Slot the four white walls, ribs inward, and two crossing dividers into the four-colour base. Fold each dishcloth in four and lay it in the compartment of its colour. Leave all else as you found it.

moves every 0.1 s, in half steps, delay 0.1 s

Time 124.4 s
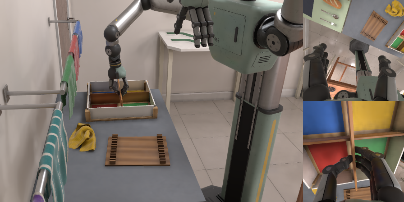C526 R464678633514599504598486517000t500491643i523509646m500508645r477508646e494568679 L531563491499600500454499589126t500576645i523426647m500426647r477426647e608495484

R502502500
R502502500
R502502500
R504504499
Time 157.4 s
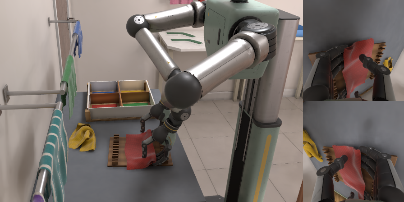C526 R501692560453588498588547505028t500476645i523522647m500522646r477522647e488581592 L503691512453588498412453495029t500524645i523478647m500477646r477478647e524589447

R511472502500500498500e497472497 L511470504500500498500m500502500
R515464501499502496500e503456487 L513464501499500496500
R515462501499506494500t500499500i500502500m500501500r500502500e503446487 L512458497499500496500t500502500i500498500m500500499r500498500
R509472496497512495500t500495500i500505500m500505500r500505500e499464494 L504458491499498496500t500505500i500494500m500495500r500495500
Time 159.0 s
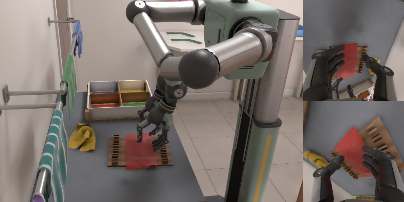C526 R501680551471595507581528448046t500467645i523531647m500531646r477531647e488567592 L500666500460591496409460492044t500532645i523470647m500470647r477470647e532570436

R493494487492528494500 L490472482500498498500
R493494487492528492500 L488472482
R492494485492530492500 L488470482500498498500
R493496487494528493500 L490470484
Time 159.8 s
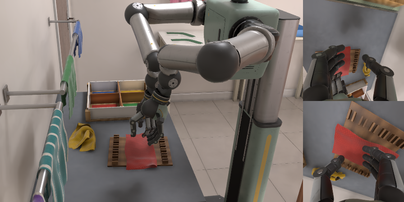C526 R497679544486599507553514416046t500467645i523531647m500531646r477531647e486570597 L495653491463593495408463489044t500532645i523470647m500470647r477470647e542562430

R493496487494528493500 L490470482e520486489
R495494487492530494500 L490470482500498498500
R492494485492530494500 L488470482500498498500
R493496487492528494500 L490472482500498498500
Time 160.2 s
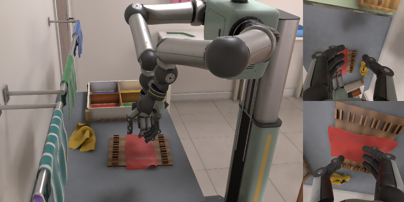C526 R496678540492600505533508406046t500467645i523531647m500531646r477531647e486571598 L492647487464593495408464487044t500532645i523470647m500470647r477470647e546558428

R493496487492528494500 L490472482500498498500
R495496489494524493500 L490474486500498498500
R496496493495520495500 L493478489e506482501
R499496494495516497500 L496484491e505480503
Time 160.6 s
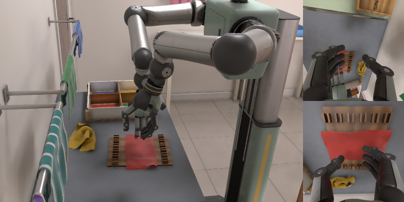C526 R494678537498600502513502401046t500467645i523531647m500531646r477531647e485574601 L489642482466594495407465486044t500532645i523470647m500470647r477470647e550556426

R500496498497510497500 L499490496500498500500e506486499
R500498500 L500494500
hold
hold
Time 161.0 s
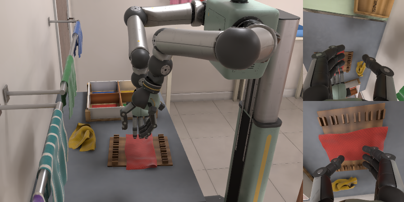C526 R494677536501600500505500400046t500467645i523531647m500531646r477531647e485575602 L489640481466594495407465485044t500532645i523470647m500470647r477470647e551553426

hold
R502502501
R502506501
R500512502
R500518500500502502500 L502498501
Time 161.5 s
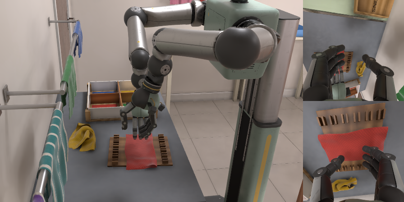C526 R493678535501600500505500400046t500467645i523531647m500531646r477531647e485575602 L488639481466594495407465485044t500532645i523470647m500470647r477470647e551553426

R500524500
R500528500
R498528500
R500528500498502500500
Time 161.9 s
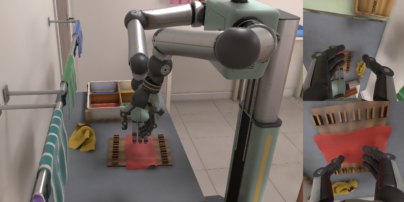C526 R493683535500600500504500400046t500467645i523531647m500531646r477531647e486579600 L489639481466594495407466485044t500532645i523470647m500470647r477470647e551553426

R500528502
R500528502
R502524501500500500500
R502518501
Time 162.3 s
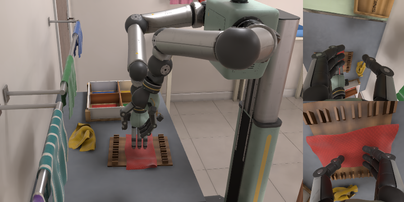C526 R493690535500600500504500400046t500467645i523531647m500531646r477531647e487583599 L488639481466594495407466485044t500532645i523470647m500470647r477470647e551553426

R500512502
R502510501e502500491
Re501498496
hold
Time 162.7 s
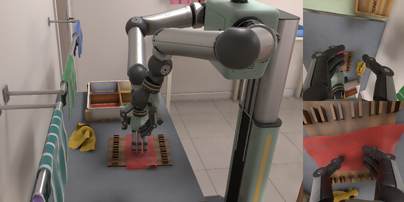C526 R493694535500600500504500400046t500467645i523531647m500531646r477531647e487585598 L488639481466594495407465485044t500532645i523470647m500470647r477470647e551553426

hold
hold
R500500502
R500502502
R502502501
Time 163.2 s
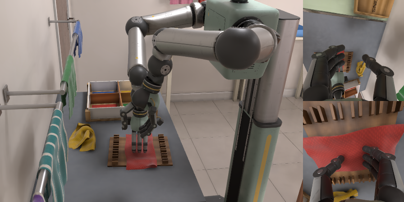C526 R493694535500600500504500400046t500467645i523531647m500531646r477531647e487585598 L488639481466594495407466485044t500532645i523470647m500470647r477470647e551553426

R502502501
R501504504
R501504504
R500502502
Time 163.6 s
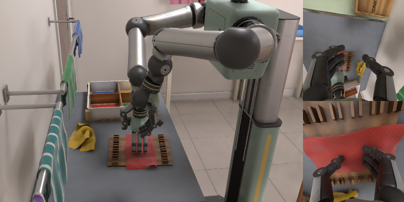C526 R493695535500600500504500400046t500467645i523531647m500531646r477531647e487585598 L488639481466594495407465485044t500532645i523470647m500470647r477470647e551553426

R500502502
R502504501
R502504501
Ri500501500
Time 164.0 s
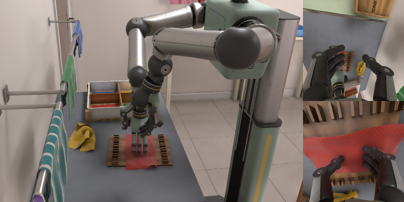C526 R493695534500600500504500400046t500467645i523530647m500531646r477531647e487586598 L489639481466594495407465485044t500532645i523470647m500470647r477470647e551553426

Rt500501500
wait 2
R503504503500500500500
R503504503502500500500i500501500
hold
R502502501502500500500i500501500
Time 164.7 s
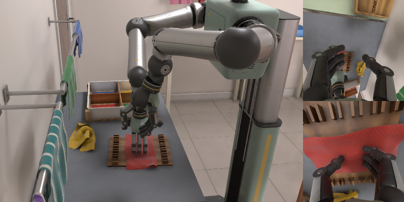C526 R493695535500600501503501400046t500467645i523531646m500531646r477531646e488586597 L489639481466594495407466485044t500532645i523470647m500470647r477470647e551553426

hold
R503504503r500501500
Rt500504500i500497500m500497500r500497500
Rt500505500i500496500m500496500r500495500
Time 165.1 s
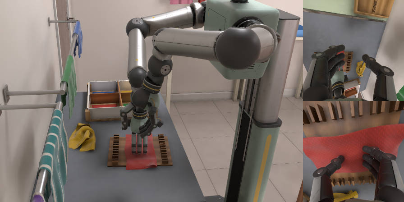C526 R493695534500600501503501400046t500467645i523531646m500531646r477531646e488586597 L489639481466594495407465485044t500532645i523470647m500470647r477470647e551553426

Rt500505500
Rt500505500i500496500m500496500r500496500
Rt500505500i500496500m500496500r500496500
Rt500505500i500496500m500496500r500496500
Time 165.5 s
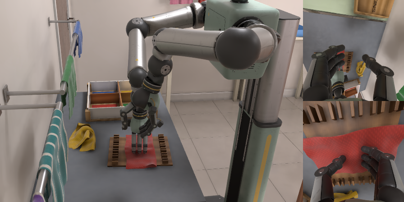C526 R493695534500600501503501400037t500472645i523527646m500527646r477527646e488586597 L489639481466594495407465485044t500532645i523470647m500470647r477470647e551553426

Rt500505499i500496500m500496500r500496500
Rt500505500i500496501m500496501r500496501
Rt500505500i500496500m500496500r500496500
Rt500505500i500496500m500496500r500496500
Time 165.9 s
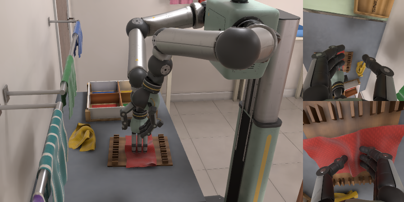C526 R493695534500600501503501400030t500476645i523523646m500523646r477523646e488586597 L489639481466594495407465485044t500532645i523470647m500470647r477470647e551553426

R501504504t500505500i500495500m500495500r500495500
Rt500505500
Rt500505500i500496500m500496500r500496500
Rt500505500i500495500m500495500r500495500
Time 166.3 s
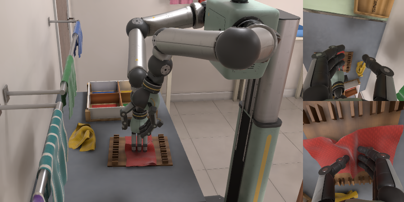C526 R493695534500600501503501400019t500481645i523518646m500518646r477518646e488586597 L489639481466594495407465485044t500532645i523470647m500470647r477470647e551553426

Rt500505500
Rt500505500i500496500m500495500r500496500
Rt500505500i500496500m500495500r500496500
Rt500505500i500495500m500495500r500496500
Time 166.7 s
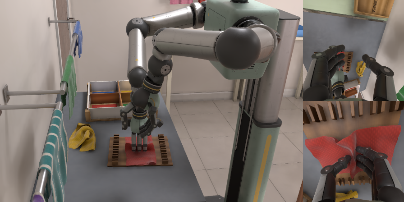C526 R493695535500600502503502400011t500486645i523514646m500514647r477514646e488586597 L489639481466594495407465485044t500532645i523470647m500470647r477470647e551553426

Rt500505500m500495500r500495500
Rt500501500i500495500m500495500r500495500
Ri500495500m500494500r500495500
R502504501i500495500m500494499r500495500
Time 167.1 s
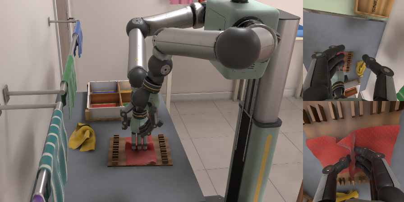C526 R493695535500600502503502400006t500487646i523510647m500511647r477509647e488586597 L489639481466594495407465485044t500532645i523470647m500470647r477470647e551553426

Ri500494500m500498499r500495500
Ri500494500r500495500
Ri500494499r500494499
Rt500505498i500497499m500497499r500498499
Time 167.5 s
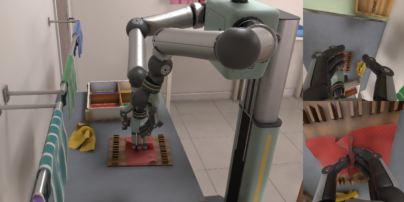C526 R493695534500600502503502400005t500486646i523506647m500509647r477505647e488586597 L489639481466594495407465485044t500532645i523470647m500470647r477470647e551553426

R503502505t500511495i500495497m500494498r500496497
Rt500517493i500493496m500491497r500493496
R503504503t500517492i500493496m500491496
Rt500515493m500491497
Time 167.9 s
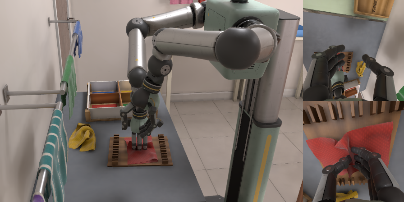C526 R493695535500600502503502400001t500489645i523503646m500508646r477501645e488586597 L488639481466594495407466485044t500532645i523470647m500470647r477470647e551553426

hold
hold
R500504502
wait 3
R502498501
R502496501
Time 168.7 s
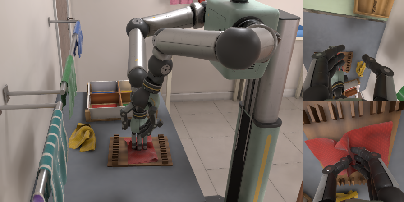C526 R493695535500600502503502400001t500489644i523502646m500508646r477500644e488586597 L489639481466594495407465485044t500532645i523470647m500470647r477470647e551553426

R503492503
R503486503
R502480501
R502474501
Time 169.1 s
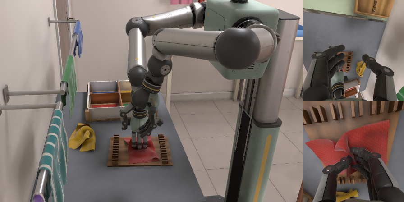C526 R493694535500600502503502400001t500490644i523502645m500509647r477499644e487585597 L488640481466594495407466485044t500532645i523470647m500470647r477470647e551553426

R502472501
R500470502
R500468502
R502468501
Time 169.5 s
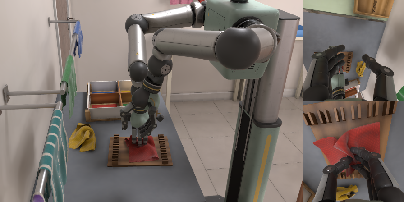C526 R493688535500600502503502400001t500491644i523501645m500509647r477498644e487582598 L488639481466594495407465485044t500532645i523470647m500470647r477470647e551553426

R503468503
R501468504
R502468501
R502468501
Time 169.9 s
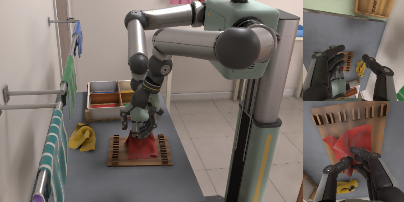C526 R493681535500600502503502400001t500491644i523501645m500509647r477498644e486578600 L488639481466594495407465485044t500532645i523470647m500470647r477470647e551553426

R500466502
R502466501e497474497
R502468501e499460494
R502468501e503458493
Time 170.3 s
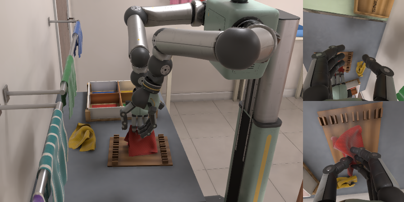C526 R493674535500600502503502400001t500491644i523501645m500509647r477498644e486573600 L488640481466594495407466485044t500532645i523470647m500470647r477470647e551553426

R502468501e501466498
R503470503e502464500
R500468502e503456497
R503470503e505466495
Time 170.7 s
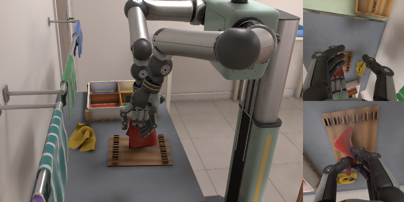C526 R493668534500600502503502400001t500491644i523501645m500509647r477498644e486564600 L489639481466594495407466485044t500532645i523470647m500470647r477470647e551553426

R502470501
R502474501
R502478501
R501482504
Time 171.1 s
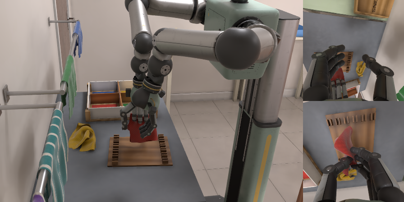C526 R493661534500600502503502400001t500491644i523501645m500509647r477498644e487558600 L489639481466594495407466485044t500532645i523470647m500470647r477470647e551553426

R501486504
R502492501
R502496501
hold
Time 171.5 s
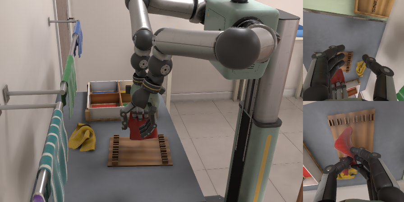C526 R493659535500600502503502400001t500491644i523501645m500509647r477498644e487556600 L488639481466594495407465485044t500532645i523470647m500470647r477470647e551553426

hold
hold
hold
hold
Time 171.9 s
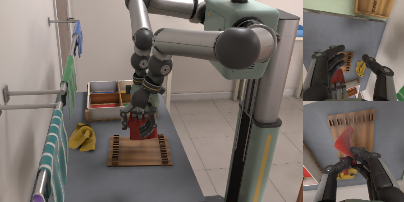C526 R493659535500600502503502400001t500491644i523501645m500509647r477498644e487556600 L488639481466594495407466485044t500532645i523470647m500470647r477470647e551553426

hold
hold
hold
hold
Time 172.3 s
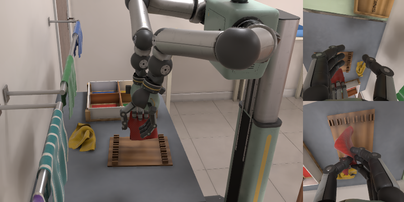C526 R493659535500600502503502400001t500491644i523501645m500509647r477498644e487556600 L488639481466594495407466485044t500532645i523470647m500470647r477470647e551553426

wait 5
R493498514500498500500
R483498525
R478498530498498500500
R480498529
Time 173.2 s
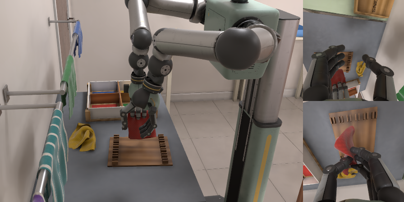C526 R490659537500600502504502400001t500491644i523501645m500509647r477498644e486556603 L489639481466594495407465485044t500532645i523470647m500470647r477470647e551553426

R478498530500498502500
R478498530500496502500
R477498532
R475498533500498500500
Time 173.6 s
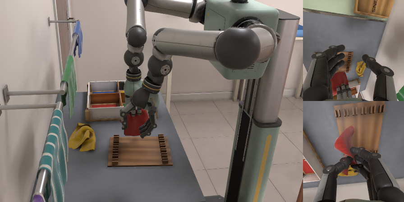C526 R485659544499600501507501400001t500491644i523501645m500509647r477498644e485556609 L488639481466594495407465485044t500532645i523470647m500470647r477470647e551553426

R475498535500498500500e500492525
R475498535500496500500
R473498535
R472498538500498500500
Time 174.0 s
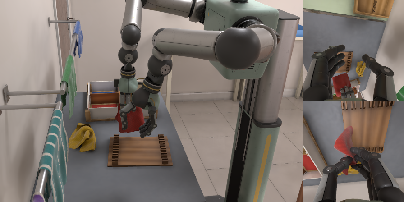C526 R479659551500600501509501400001t500491644i523501645m500509647r477498644e485554615 L488639481466594495407465485044t500532645i523470647m500470647r477470647e551553426

R470498540500498500500
R468498540500496500500
R469498542498496500500
R467498545498496500500
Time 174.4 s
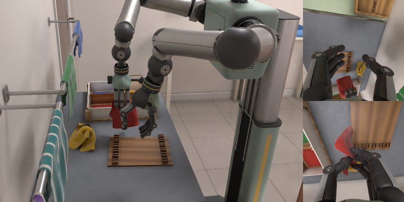C526 R472659559500600501511501401001t500491644i523501645m500509647r477498644e485554622 L488639481466594495407466485044t500532645i523470647m500470647r477470647e551553426

R466498545
R464500546500496502500e504494526
R465500550e505496528
R465500552500496500500e505498530
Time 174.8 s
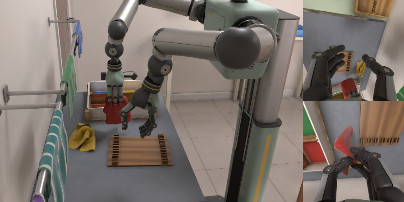C526 R464659567500600500513500401001t500491644i523501645m500509647r477498644e486553630 L488639481466594495407465485044t500532645i523470647m500470647r477470647e551553426

R466504555e505502532
R470504554e505504532
R472504554e506500527
R475506551500498502500
